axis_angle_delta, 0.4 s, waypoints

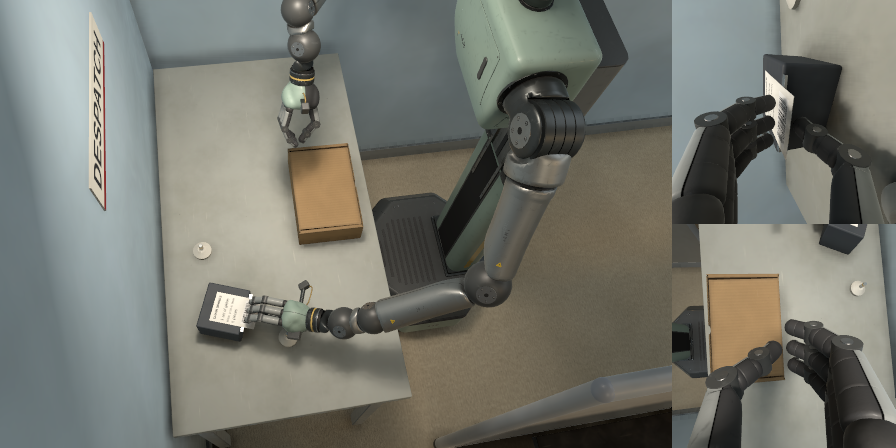R 493 -43 1053, 12 49 -86, 99 0 14, 4, tips 0 -11 145, 23 10 147, 0 10 147, -23 10 146. L 651 340 859, 89 -33 -32, -30 11 -95, 18, tips 0 19 145, 23 -17 146, 0 -17 147, -23 -18 146. Base. Camera 614 762 2304, -13 -40 -91, -98 16 7

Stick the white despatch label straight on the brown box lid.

right gripper: 0.4; thumb: 0.0 0.0 0.0; index: 0.0 -0.1 0.0; middle: 0.0 0.0 0.0; ring: 0.0 0.0 0.0
left position: 0.0 0.1 0.0; gripper: 0.4; thumb: 0.0 -0.7 0.0; index: 0.0 0.8 0.0; middle: 0.0 0.8 0.0; ring: 0.0 0.7 0.0
base: 0.0 0.0 0.0
